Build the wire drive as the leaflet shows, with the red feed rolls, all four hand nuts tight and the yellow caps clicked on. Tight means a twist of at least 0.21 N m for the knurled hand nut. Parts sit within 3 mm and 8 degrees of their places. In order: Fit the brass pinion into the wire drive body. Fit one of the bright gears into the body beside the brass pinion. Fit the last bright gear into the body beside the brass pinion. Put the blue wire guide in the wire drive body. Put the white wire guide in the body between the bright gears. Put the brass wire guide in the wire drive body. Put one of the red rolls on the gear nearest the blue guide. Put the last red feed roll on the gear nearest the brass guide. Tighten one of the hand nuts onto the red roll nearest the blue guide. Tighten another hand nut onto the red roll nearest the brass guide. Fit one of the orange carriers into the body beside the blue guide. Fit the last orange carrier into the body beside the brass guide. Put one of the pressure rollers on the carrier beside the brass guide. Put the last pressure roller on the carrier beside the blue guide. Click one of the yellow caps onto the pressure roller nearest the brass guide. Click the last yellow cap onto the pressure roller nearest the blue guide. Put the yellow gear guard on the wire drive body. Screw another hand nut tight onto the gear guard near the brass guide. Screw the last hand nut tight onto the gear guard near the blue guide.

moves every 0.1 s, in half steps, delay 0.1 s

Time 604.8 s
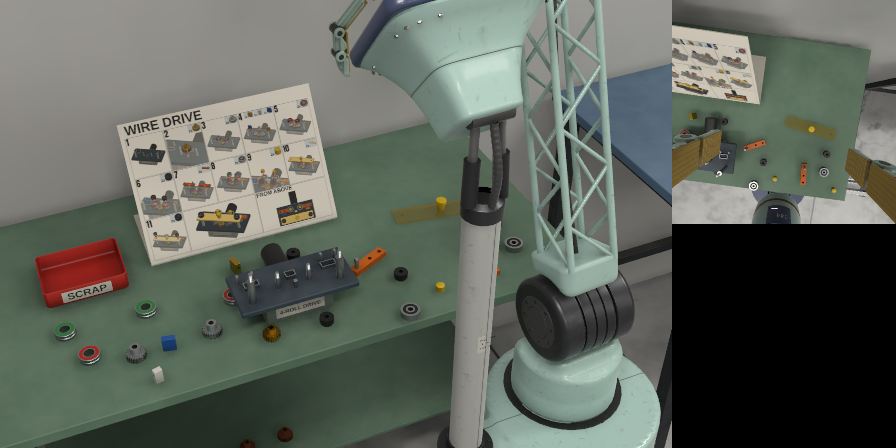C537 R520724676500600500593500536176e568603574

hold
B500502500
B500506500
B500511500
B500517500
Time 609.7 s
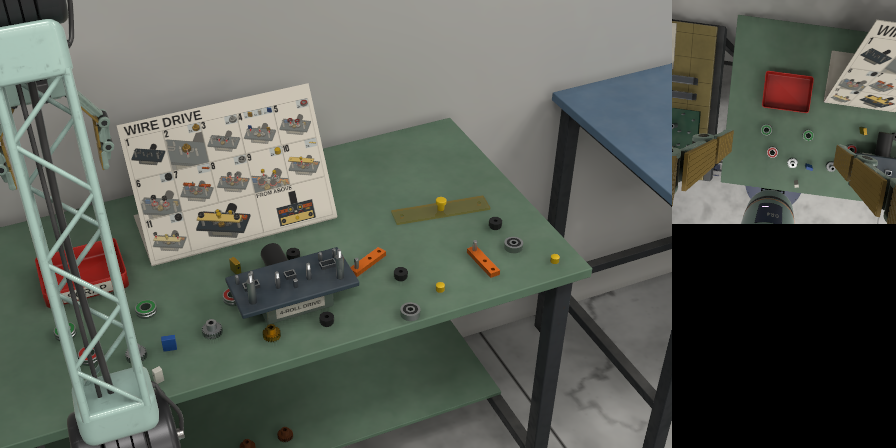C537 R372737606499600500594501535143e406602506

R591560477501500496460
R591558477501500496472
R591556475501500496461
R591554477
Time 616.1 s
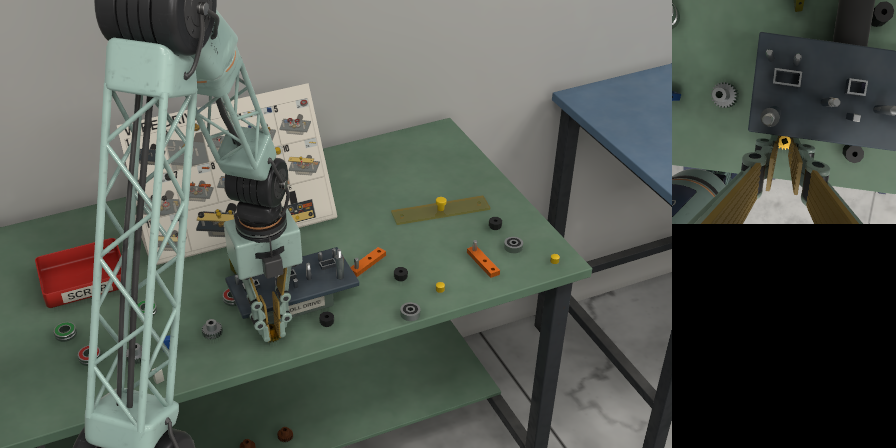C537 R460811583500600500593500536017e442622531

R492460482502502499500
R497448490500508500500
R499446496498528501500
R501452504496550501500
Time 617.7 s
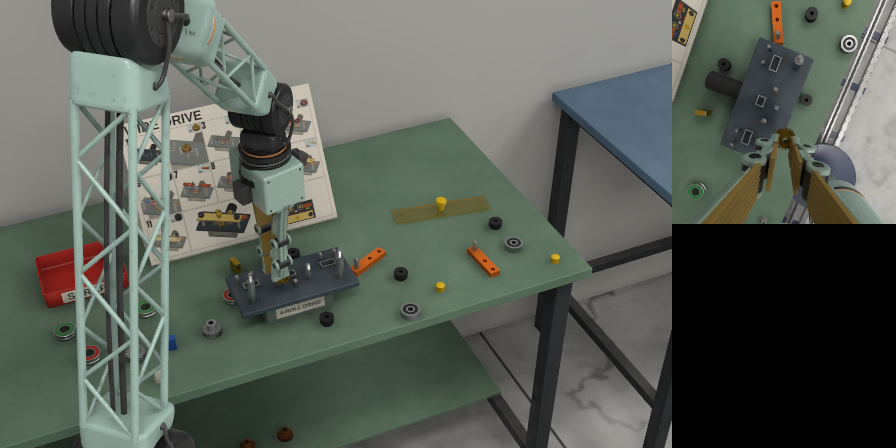C537 R464780592500600499552500415017e435615512

R517518539503560497500
R516522535501560497500
R511524528502554499500
R509524522502544499500
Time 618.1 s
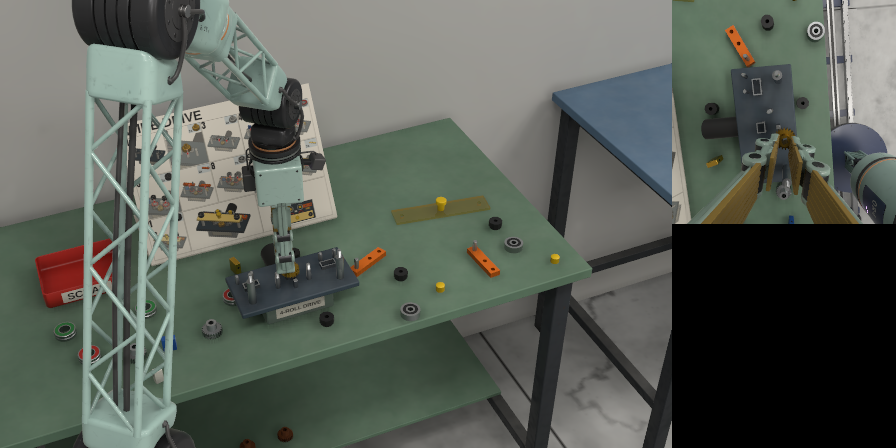C537 R468784600500600499508499400017e439618521

R506524511504528499500
R502524506502512499500
R500514500502504499500
R500506500
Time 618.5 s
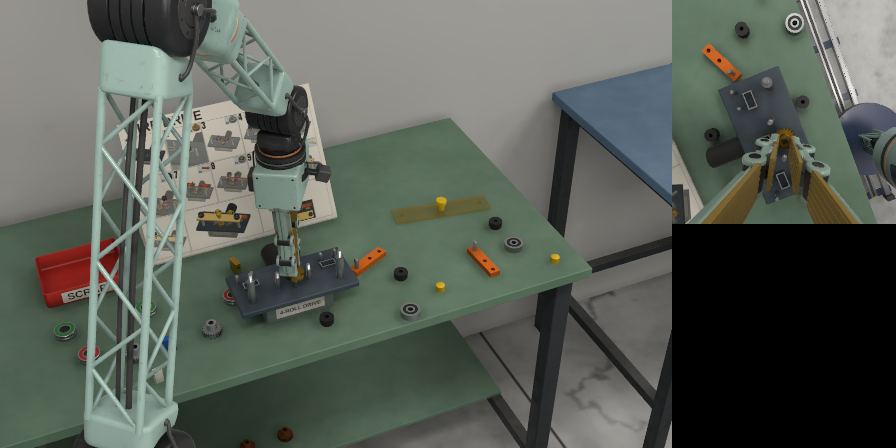C537 R469790603500600500485499401017e441620527

hold
hold
hold
hold
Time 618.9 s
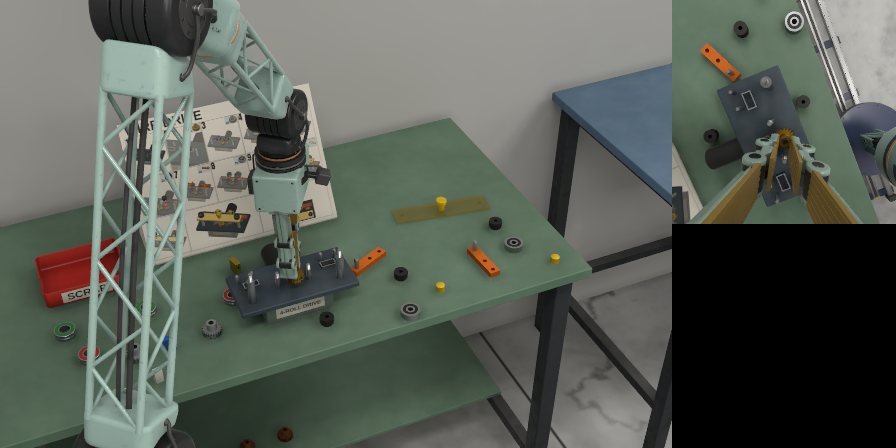C537 R469790603500600500485500401017e441620527

R500502500
R500506500
R500510500
R500510500
R500510500
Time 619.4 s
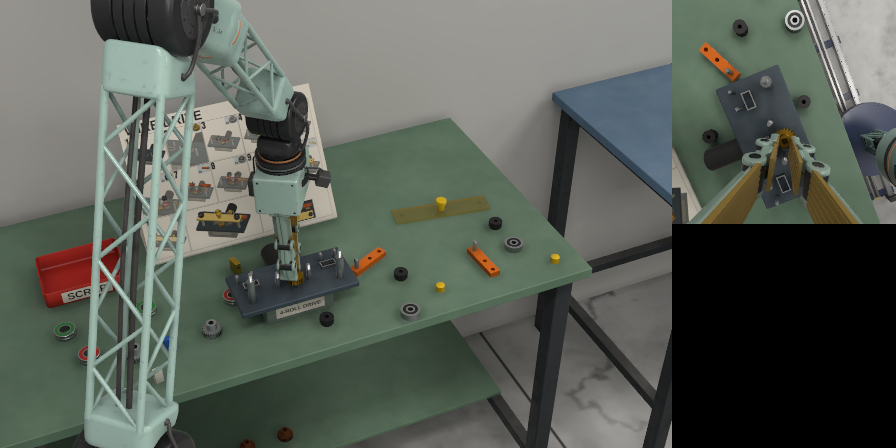C537 R469792603500600500485500401017e441621528

R500510500
R500512500
R500512500
R500510500
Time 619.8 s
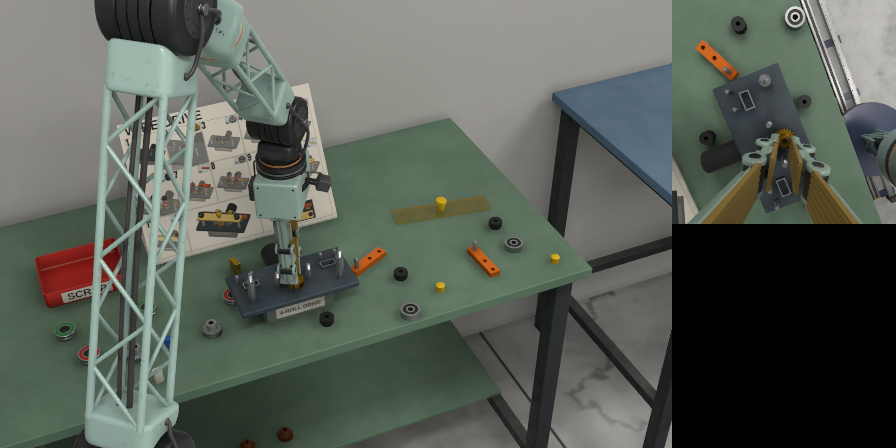C537 R469795603500600500485500401017e442622530

R499508498
R499506498
R500502500
hold
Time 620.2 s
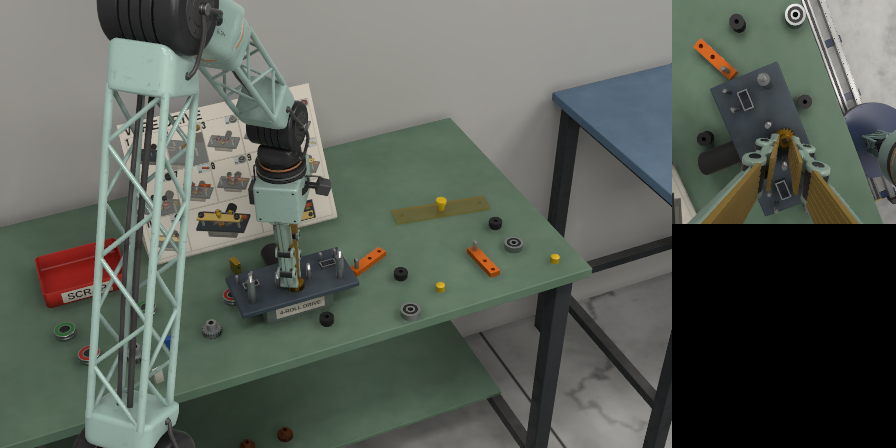C537 R469796603500600500485500401017e442622531

hold
R500502500500500500514
R500502500500500500507
hold
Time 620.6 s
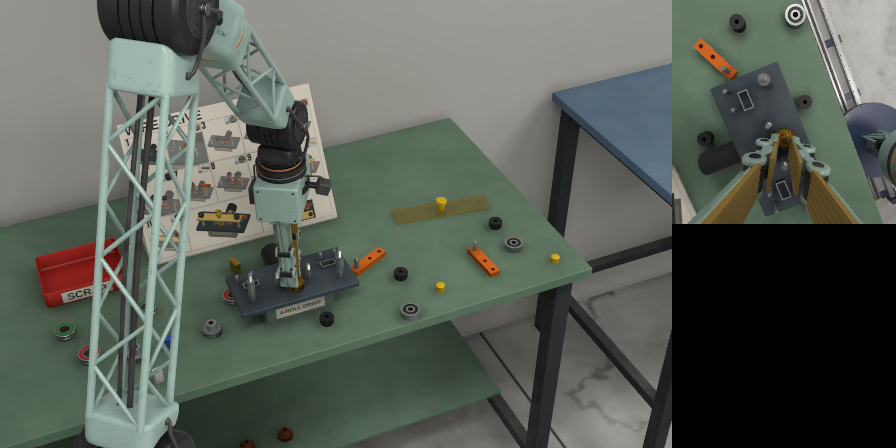C537 R469796603500600500485500401017e442622531

hold
hold
hold
hold
hold
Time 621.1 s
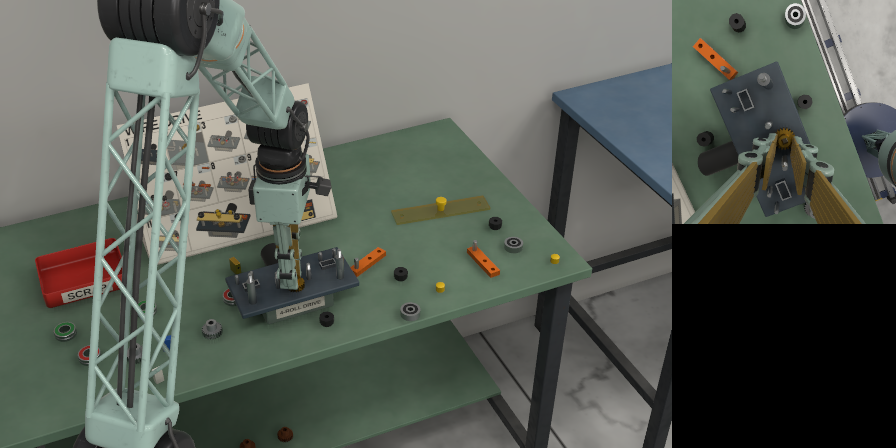C537 R469796603500600500485500401024e442622531

hold
R497480499
R495458497500500500503
R478434490500498500500
R460426486500498500507
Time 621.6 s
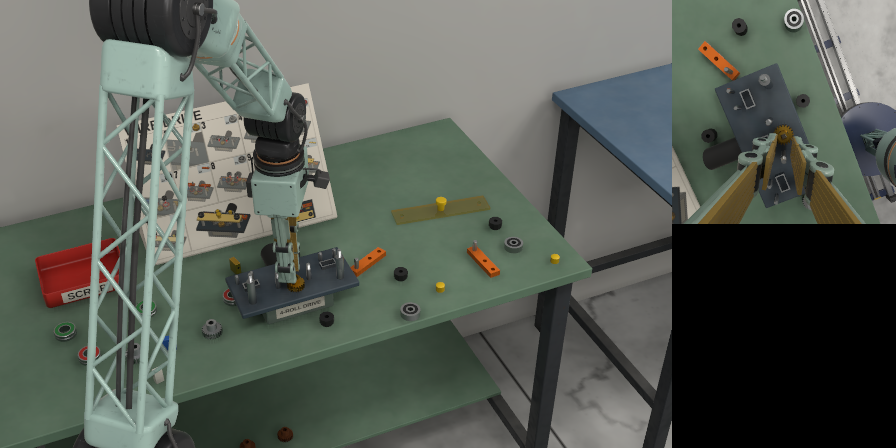C537 R468790603500600500485500401024e441621528

R438432476500498500500
R421452471498498501504
R409480466
R407500465499498503500
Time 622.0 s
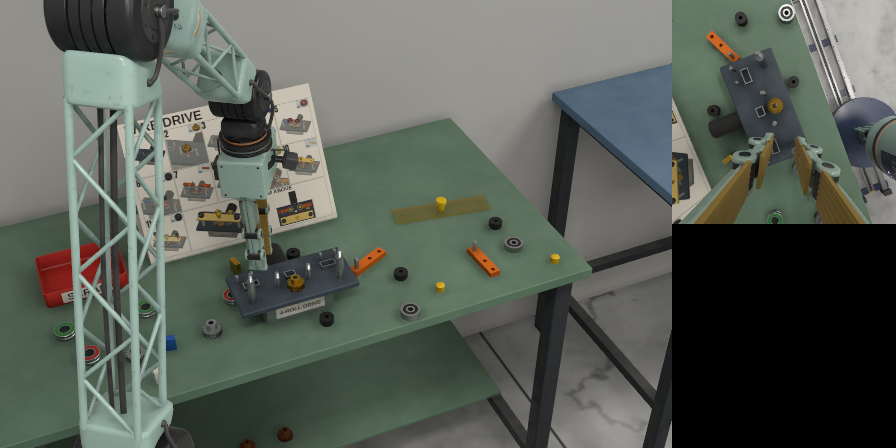C537 R454777598501600501486501401035e432615513

R409524464
R416544466
R433570475497498505500
R452584482497496505504
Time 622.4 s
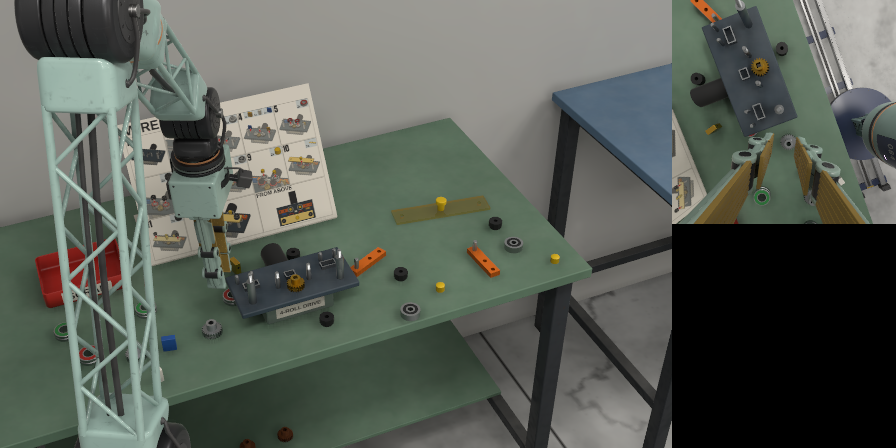C537 R435784590502600501487501401035e425613508

R474584490
R490572495
R499554498
R500536500501500504497
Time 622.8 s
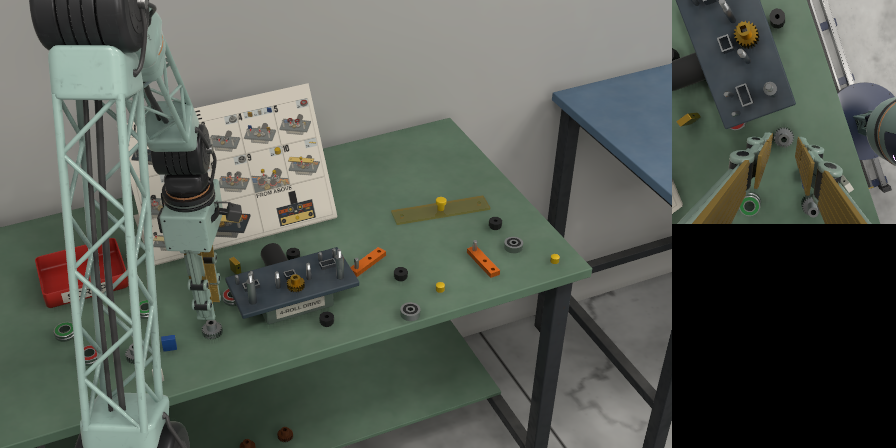C537 R431800589501600499489500401039e424617522

R500516500
R500506500
hold
hold
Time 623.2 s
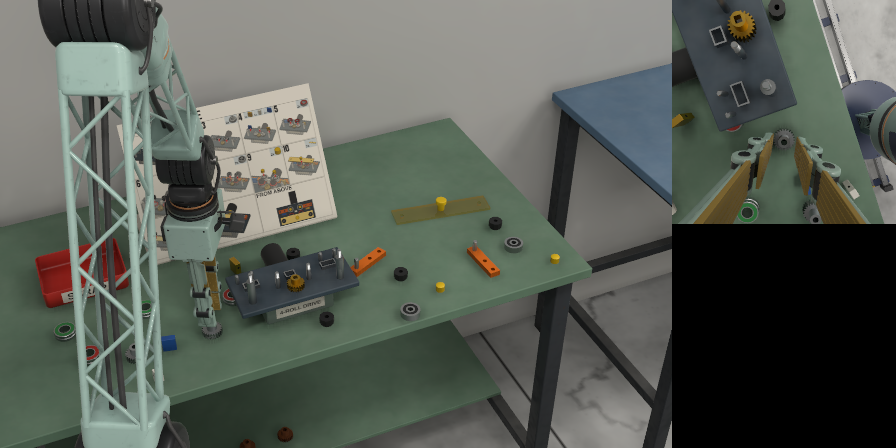C537 R431804588500600500489500401036e425619527

hold
hold
R500516500500500500494
R500532500
R498536501
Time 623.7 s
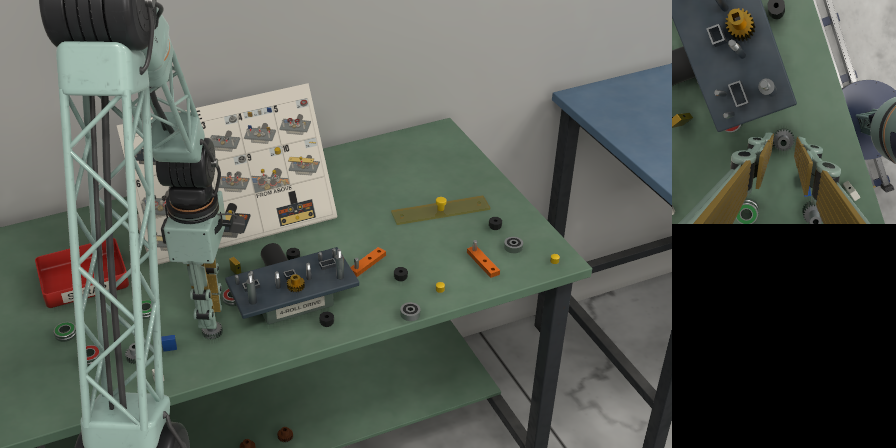C537 R431806588500600500489500401036e425619528

R499526498500502500504
R500514500
hold
hold
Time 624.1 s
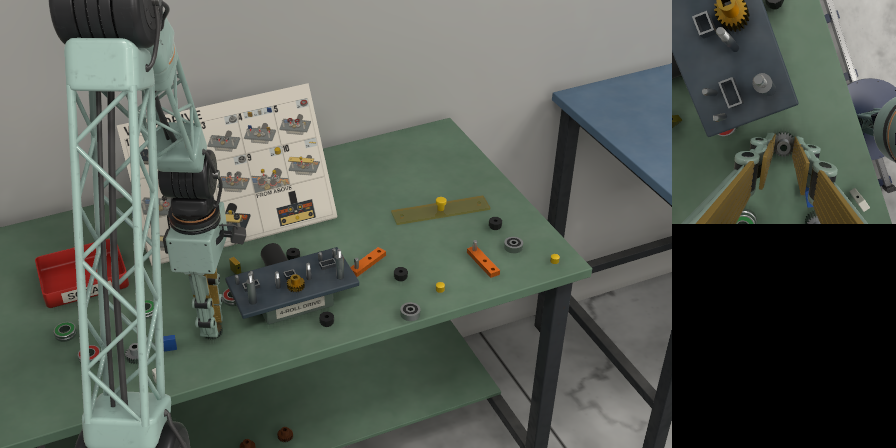C537 R431811588500600500488500401030e426622534

hold
hold
R500500500500500500470
hold
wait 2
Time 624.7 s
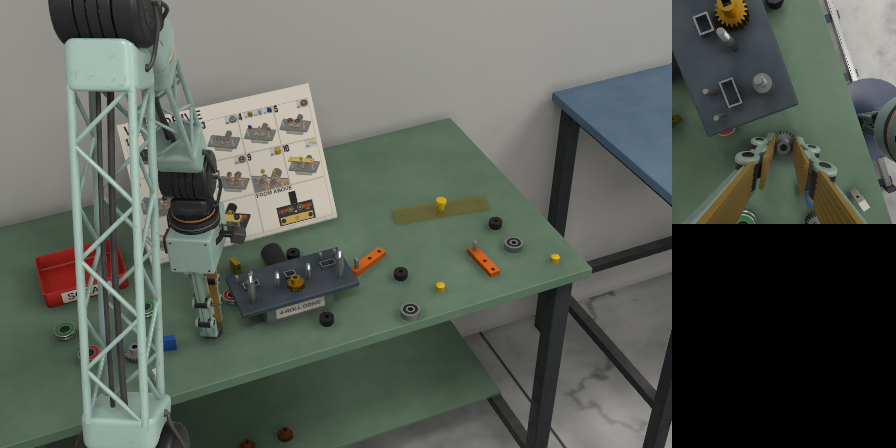C537 R431811588500600500488500401025e426622534

hold
hold
hold
hold
R500480500
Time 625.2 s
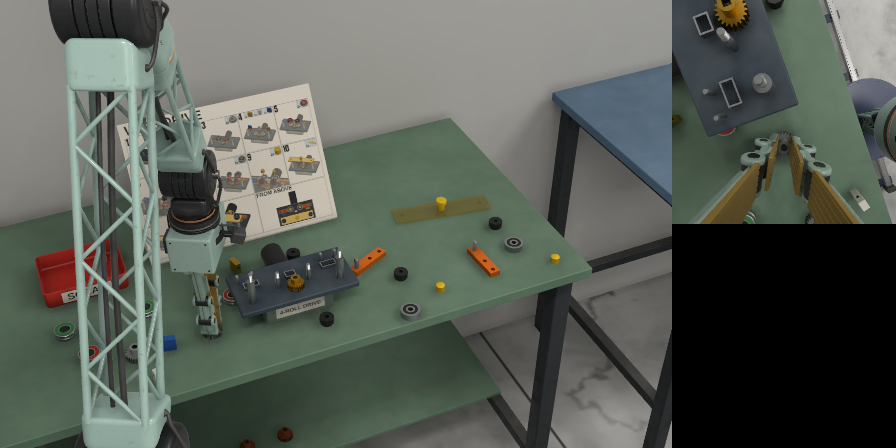C537 R431811588500600500488500401019e426622534

R500456500
R500428500500498500500
R503410503500496500500
R512400505497494499500
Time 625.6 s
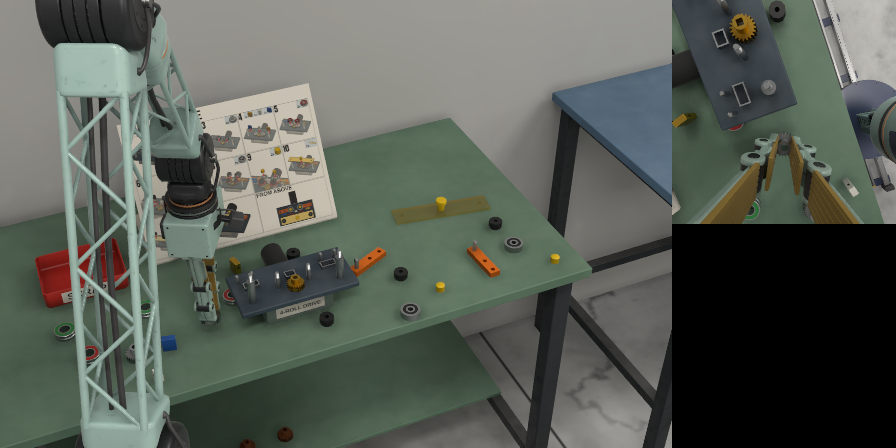C537 R431800589500600501489501401019e425618525

R522400510497492499500
R540412519498492501500
R556422524498492501500
R574444535497492499500
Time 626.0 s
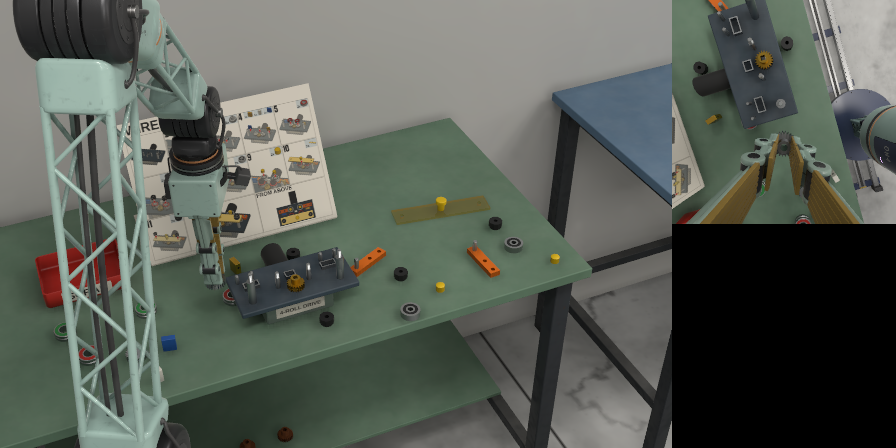C537 R437779591499600501494501400019e424613508

R584466540499490496500
R589496543499490496500
R586520537501492496500
R569544532501494496500
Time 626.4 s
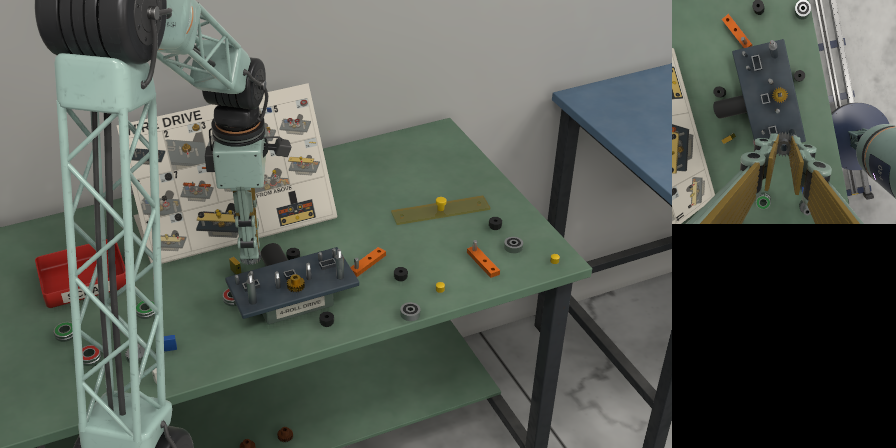C537 R454774599498600500502500400019e430614510

R547552521501494496500
R523548512
R507534502503498495500
R500518500
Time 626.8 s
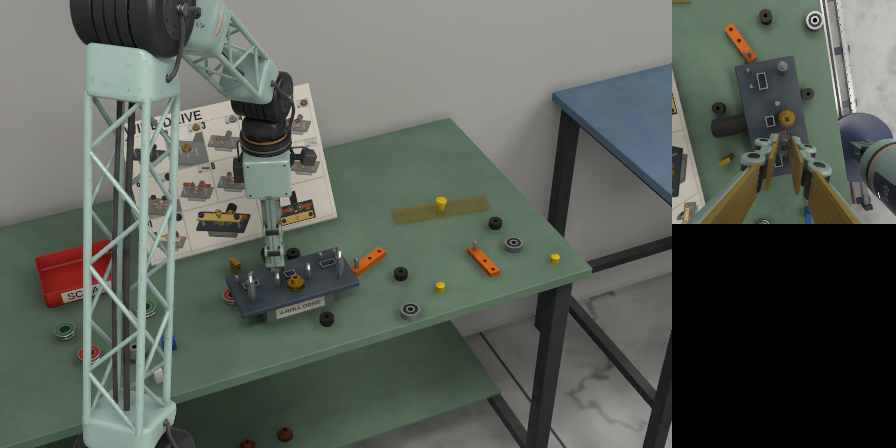C537 R463783603499600499505499400019e437618522

R500506500
hold
hold
hold
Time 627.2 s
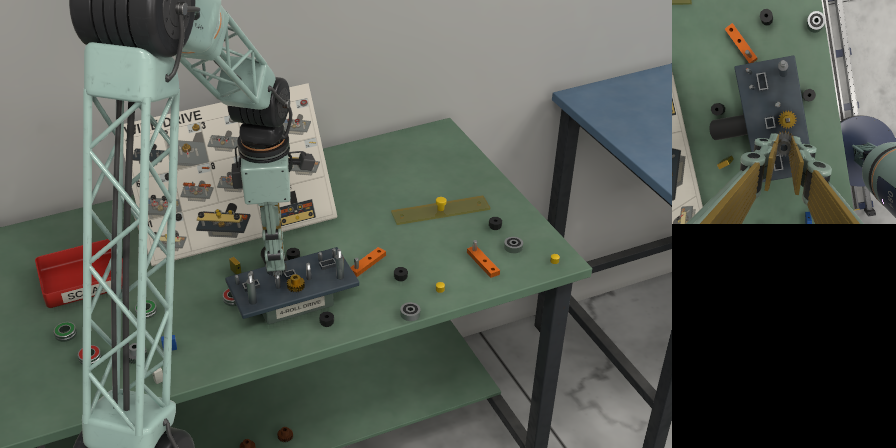C537 R463785603500600500505500400019e437618522

R500502500
R500504500
R500506500
R500508500
R500510500
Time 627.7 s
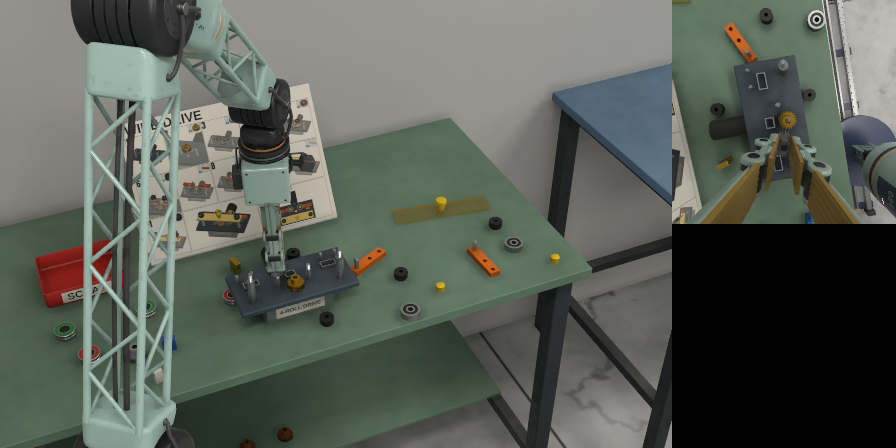C537 R463786603500600500505500400019e437618523

R500512500
R500512500
R500512500
R500510500
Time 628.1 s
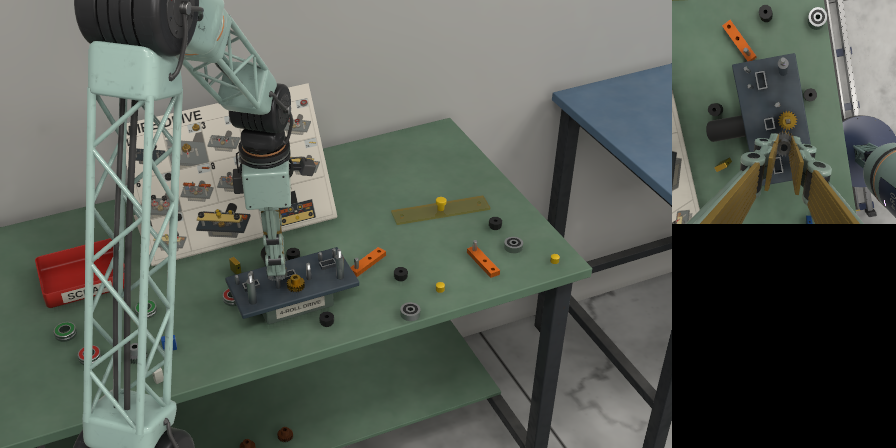C537 R463788603500600500505500400019e437619525

R500510500
R500510500
R500512500
R500510500
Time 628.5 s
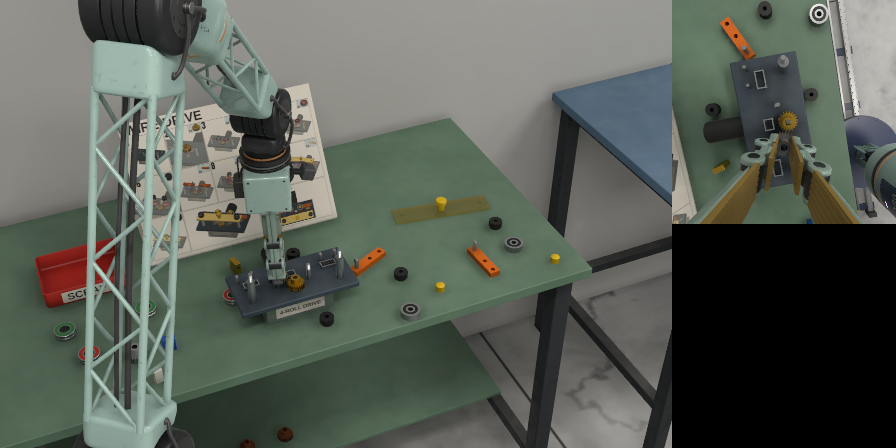C537 R463791603500600500505500400019e438620527

R500510500
R500510500
R500512500
R500512500
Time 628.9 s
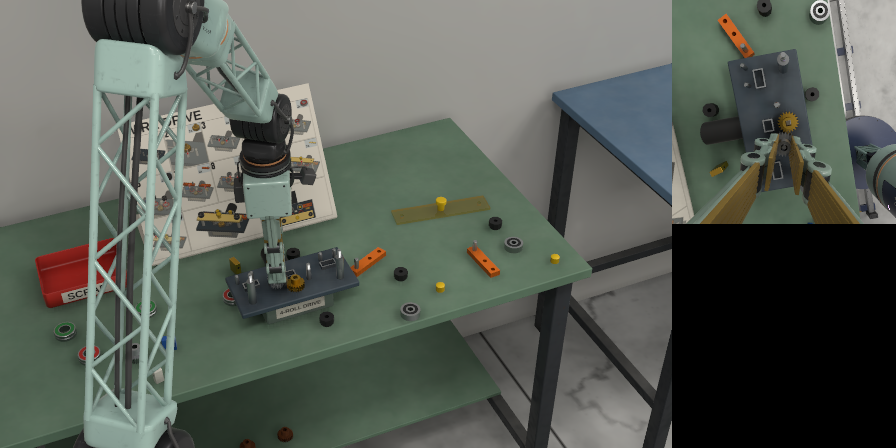C537 R463793603500600500505500400019e439621528

R500512500
R500510500
R500506500
R500502500
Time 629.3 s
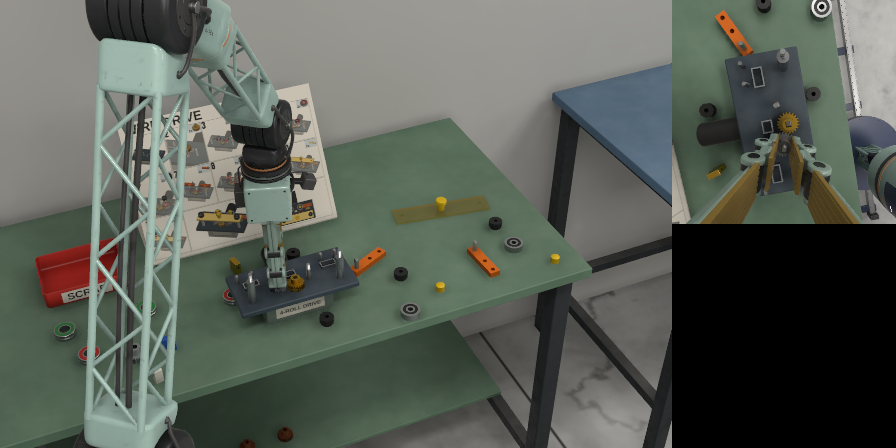C537 R463796603500600500505500400019e439621530

R500500500
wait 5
R500500500500500500515
R500500500500500500507
hold
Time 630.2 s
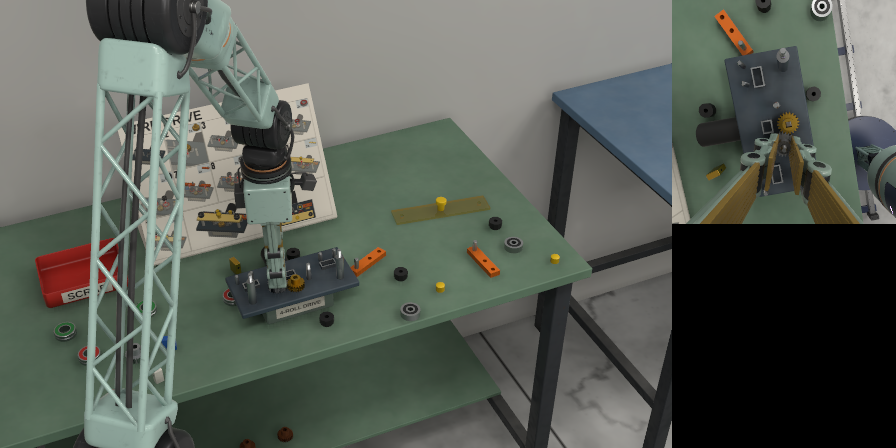C537 R463796603500600500505500400019e439622530

hold
hold
hold
R500478500
R500452500
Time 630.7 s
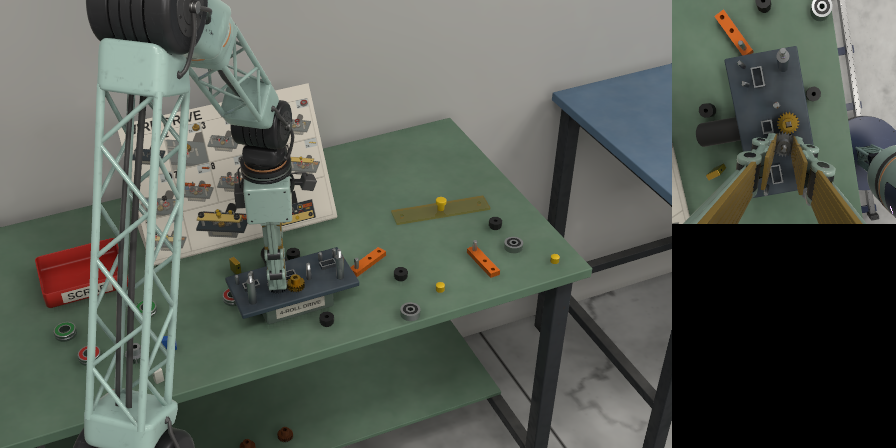C537 R463796603500600500505500400026e439621530

R499422498
R495412497500498500500
R463434483498492501500
R427470469498484501503
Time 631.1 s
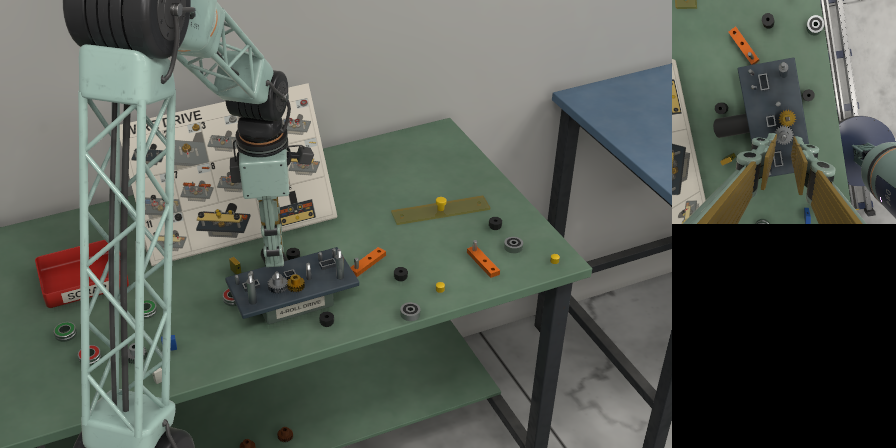C537 R462779603501600501506501400026e435617519

R407502459498478501500
R403514454499476503506
R402524456499476503500
R402526456499476503503
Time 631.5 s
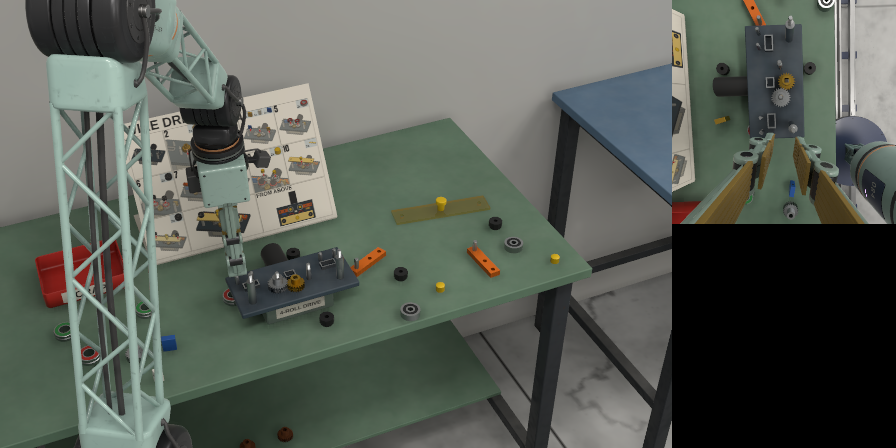C537 R442780594502600501522500402032e427614510

R402528456499476504500
R404532457497476505500
R404536457497476505500
R404540457498476507500
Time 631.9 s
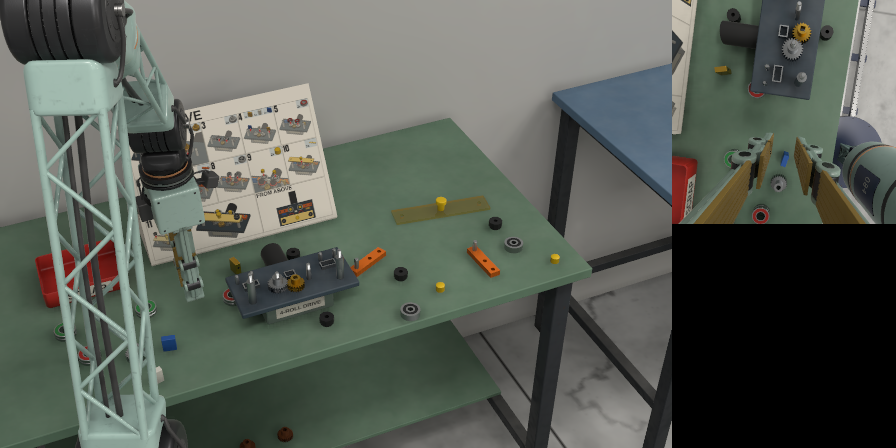C537 R422786585503600501539500408035e420613507

R408544456498476507500
R413546459498476507504
R423550464498478507500
R442550470498482507500
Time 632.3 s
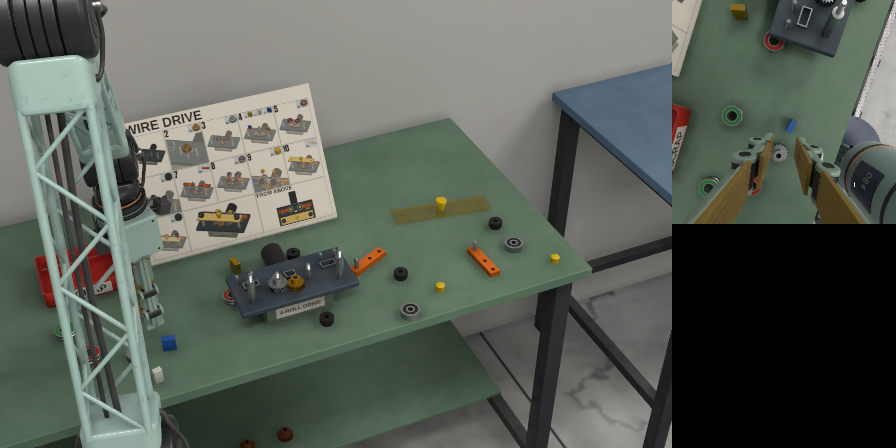C537 R403795577503600501554499416038e413613509

R465544482498490507497
R485534492497496505500
R497518497497498505500
hold
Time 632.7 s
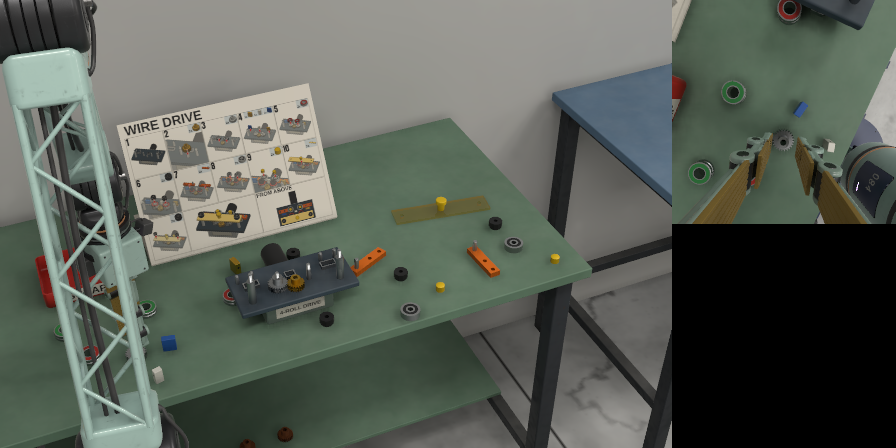C537 R396804574502600500560499420036e408616517

hold
hold
R500502500
hold
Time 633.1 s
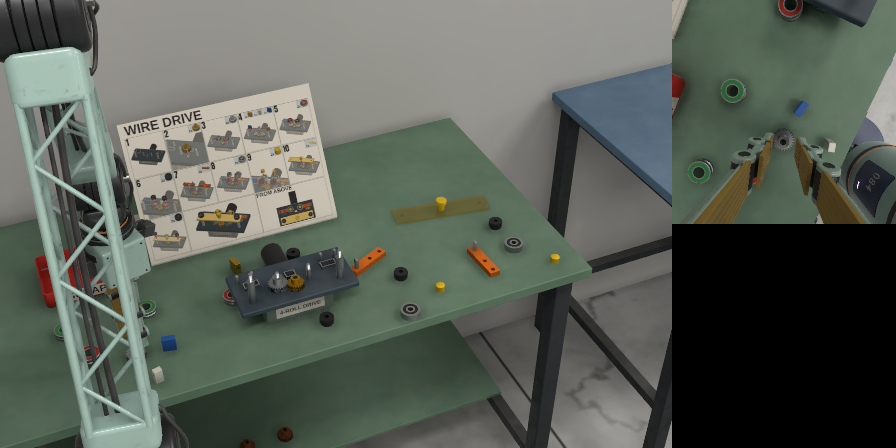C537 R396804573500600500560500420036e408616518

hold
hold
hold
R498516501500500500494
R498530501
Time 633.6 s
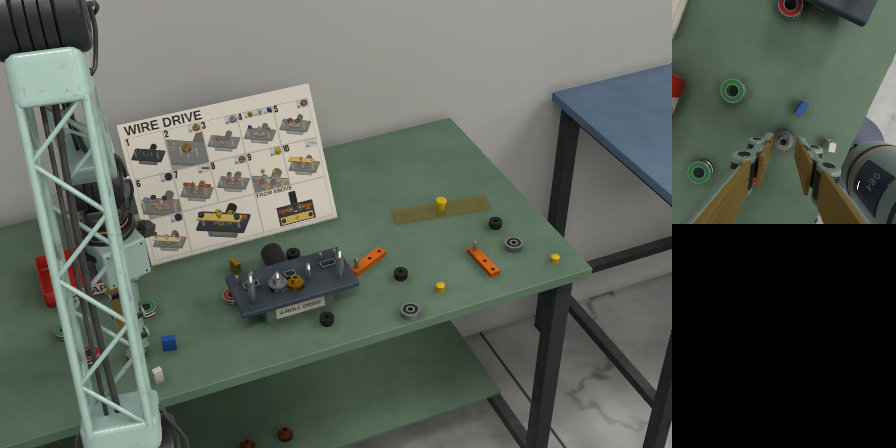C537 R396804574500600500560500420036e408616518

R499536503
R500526500
R500514500
hold
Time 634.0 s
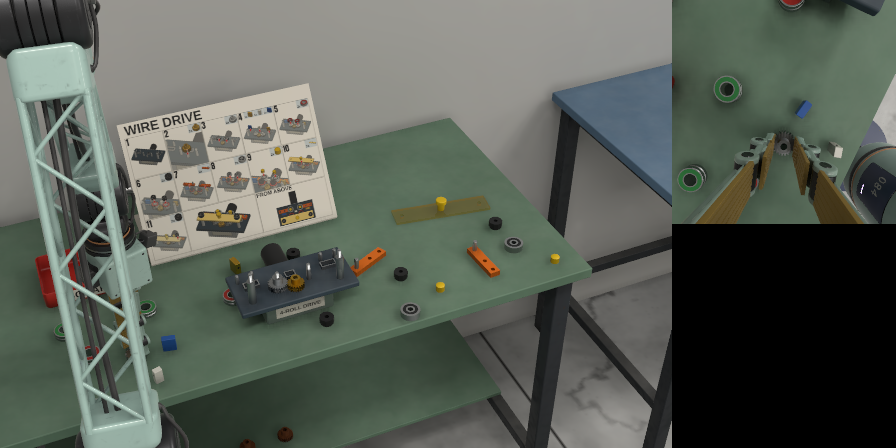C537 R396810574500600499560499420030e407619525

hold
hold
R500500500500500500470
hold
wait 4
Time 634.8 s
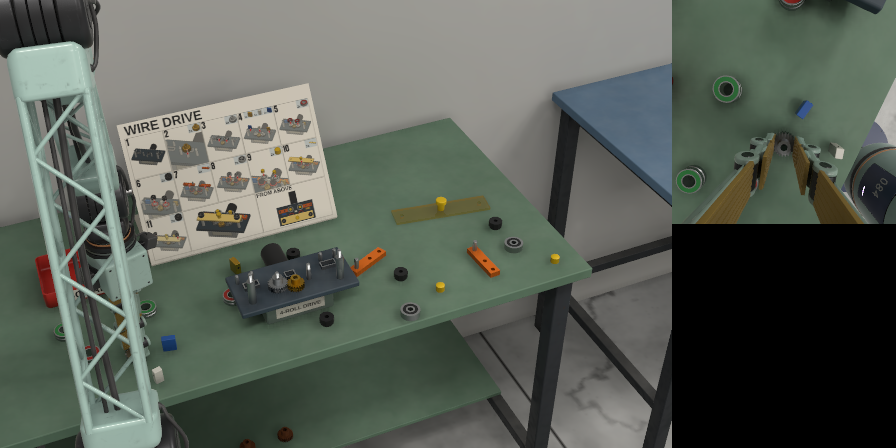C537 R396811574500600500560500420030e407619526

hold
hold
hold
hold
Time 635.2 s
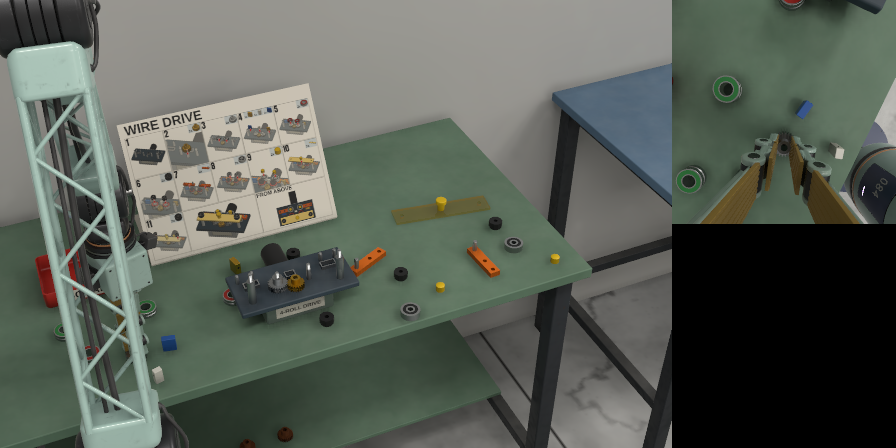C537 R396811574500600500560500420019e407619526

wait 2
R500478500
R503450501
R509422503
R523410512
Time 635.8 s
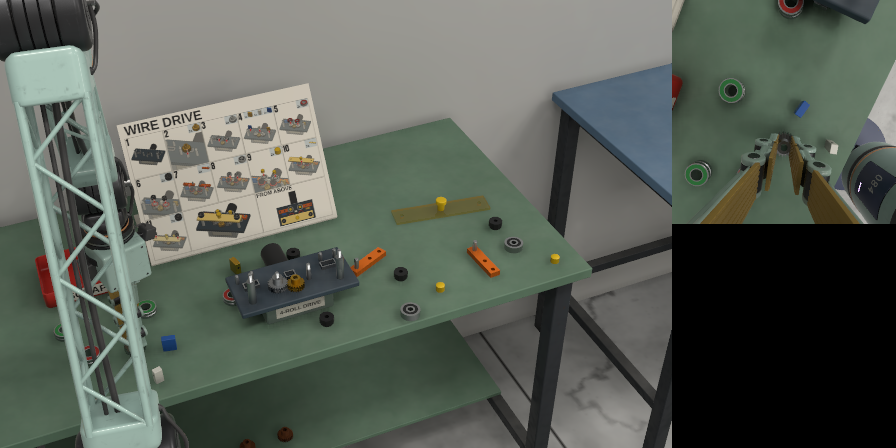C537 R396804574500600500560500420019e408617520

R549412522
R574428533
R588444539499498498500
R595452541
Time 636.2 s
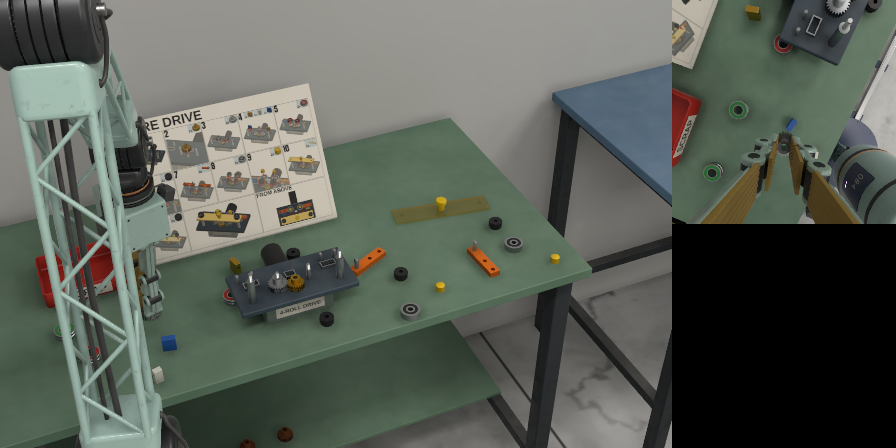C537 R408786579498600500560501420019e415612504

R598460542
R600464543
R600470543
R603474545500498494500
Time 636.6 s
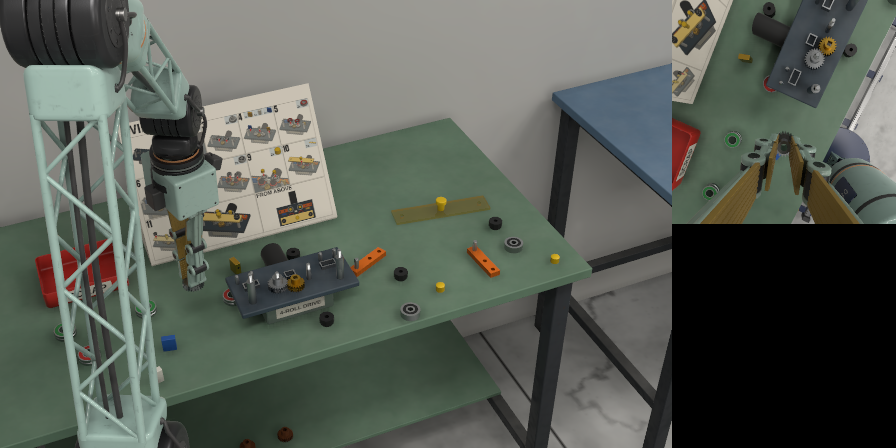C537 R429777588497600500561502421019e422612502

R605478546
R605482544
R605488544
R605496546502498493500
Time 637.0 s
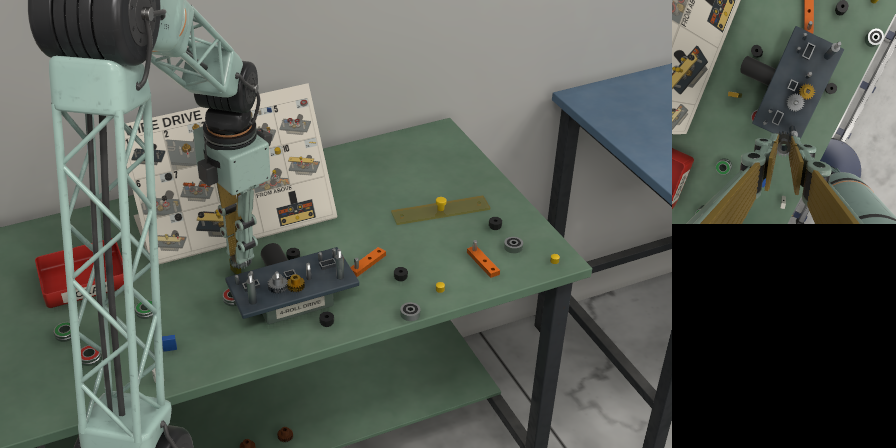C537 R451773597497600500562502421019e429613508

R603508546
R600522543
R583540536500498494500
R561550526
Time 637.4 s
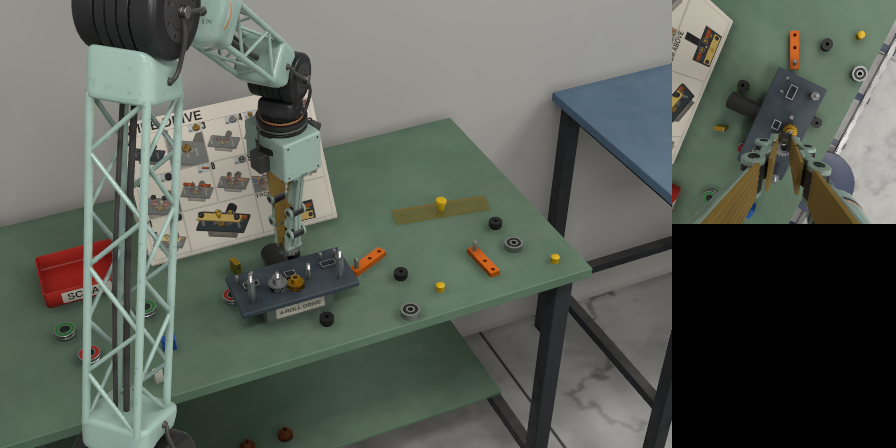C537 R472775606497600499562501422019e438617519

R532550515
R512538505
R501520502
R500508500
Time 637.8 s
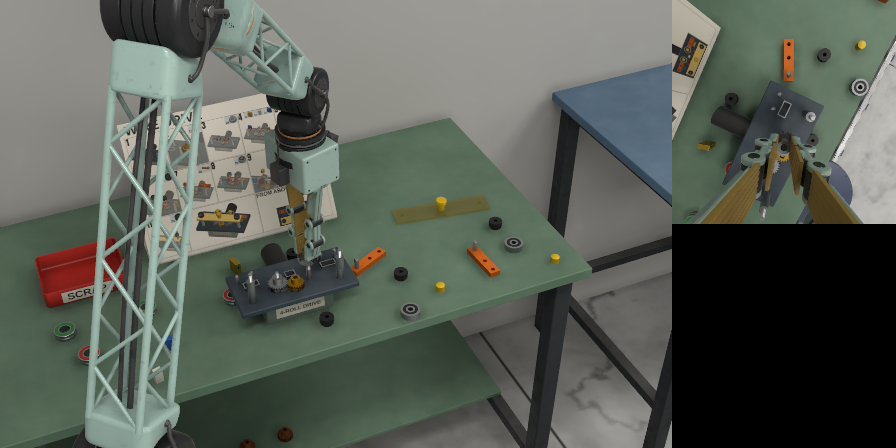C537 R478784609500600499563500422019e444621528

hold
hold
hold
R500502500
R500506500
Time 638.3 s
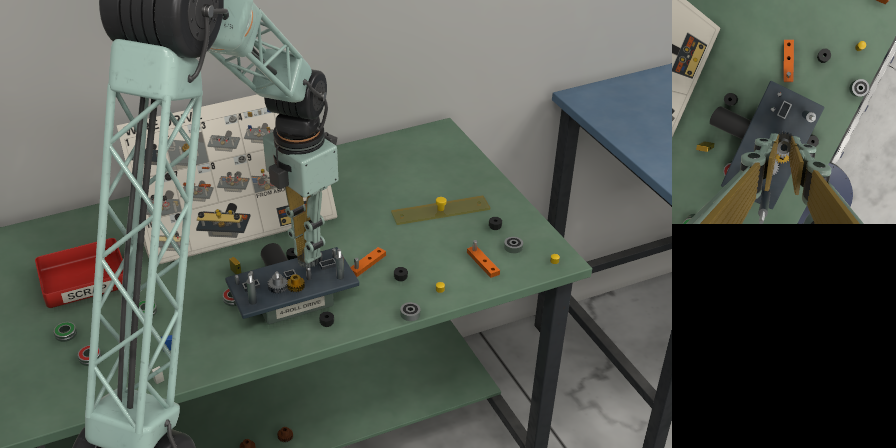C537 R478785609500600500563500422019e444621528

R501508502
R501510502
R500510500
R500510500
